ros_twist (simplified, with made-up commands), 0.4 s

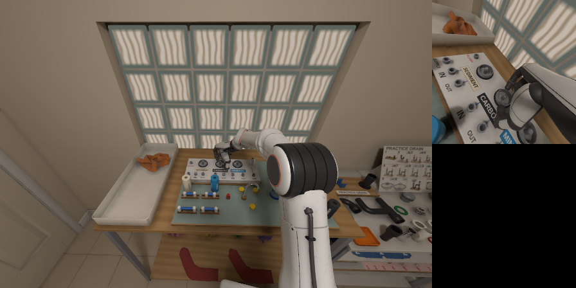R 703 278 56, -6 8 -99, 77 64 1, 31, tips 23 31 157, 23 104 158, 9 63 92, -14 60 82, -31 58 74. Base. Camera 28 174 697, 80 16 -58, 19 -98 0

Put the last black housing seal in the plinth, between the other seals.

twist: {linear: {x: -0.002, y: -0.002, z: 0.010}, angular: {x: 0.00, y: 0.00, z: 0.00}}
gripper: {position: 0.036}
thumb: {thumb_x: 0.002, thumb_y: -0.008, thumb_z: 0.017}
index: {index_x: -0.001, index_y: 0.005, index_z: 0.013}
middle: {middle_x: 0.000, middle_y: -0.001, middle_z: 0.024}
ring: {ring_x: 0.000, ring_y: -0.004, ring_z: 0.016}
little: {little_x: 0.001, little_y: -0.005, little_z: 0.021}
cmd_vel: {linear: {x: 0.000, y: 0.000}, angular: {z: 0.000}}
